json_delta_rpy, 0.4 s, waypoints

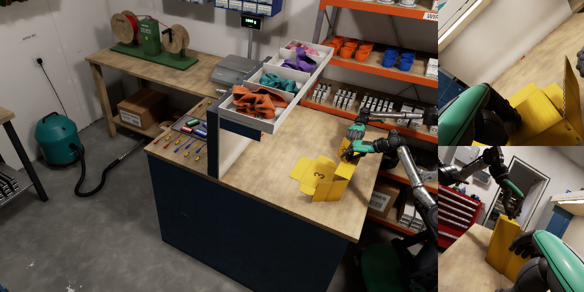R 389 -361 939, 15 63 -76, 50 61 61, 67, tips 15 5 124, 21 87 125, 4 88 125, -12 88 122, -27 90 109. L 479 -180 1015, 19 -10 -98, -85 48 -22, 0, tips 14 -48 118, 24 -49 125, 3 -49 124, -12 -51 122, -28 -87 109. Base. Camera 1021 976 1982, 5 -77 -63, -100 -7 1

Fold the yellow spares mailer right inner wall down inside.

{"right": {"position": {"x": 53.2, "y": 11.1, "z": -4.8}, "rotation": {"roll": 0.4, "pitch": 8.4, "yaw": 0.7}, "grip": 0.71, "thumb": {"thumb_x": 0.0, "thumb_y": -0.2, "thumb_z": 0.0}, "index": {"index_x": 0.9, "index_y": 0.6, "index_z": 0.0}, "middle": {"middle_x": -0.9, "middle_y": 0.7, "middle_z": 0.5}, "ring": {"ring_x": 0.0, "ring_y": -0.3, "ring_z": 0.0}, "little": {"little_x": 0.1, "little_y": -0.6, "little_z": 0.2}}, "left": {"position": {"x": -1.0, "y": 0.6, "z": -9.1}, "rotation": {"roll": 0.3, "pitch": 0.8, "yaw": 0.1}, "thumb": {"thumb_x": -3.0, "thumb_y": 7.6, "thumb_z": 1.4}, "index": {"index_x": 2.0, "index_y": -4.0, "index_z": 1.0}, "middle": {"middle_x": 0.2, "middle_y": -0.5, "middle_z": 1.4}, "ring": {"ring_x": 0.0, "ring_y": -0.5, "ring_z": 0.0}}}
